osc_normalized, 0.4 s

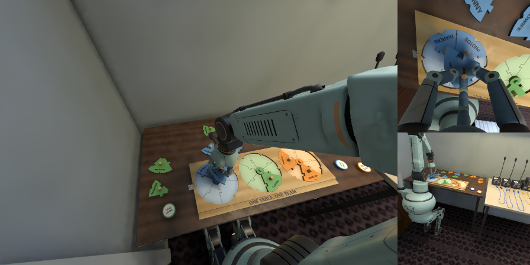R 280 52 862, 1 -1 -100, -25 -97 1, 7, tips 0 -10 146, 10 6 146, -11 6 146. Base. Head -13 50. Camera 65 193 1367, 63 -14 -76, -22 -98 0

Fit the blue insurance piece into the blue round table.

[-0.113, 0.367, -0.020, 0.001, -0.001, -0.507, 1.00, 0.000, 0.000, 0.000, 0.000, 0.000, 0.000, 0.000, 0.000, 0.000, 0.000, 0.000, 0.000, 0.000, 0.000]
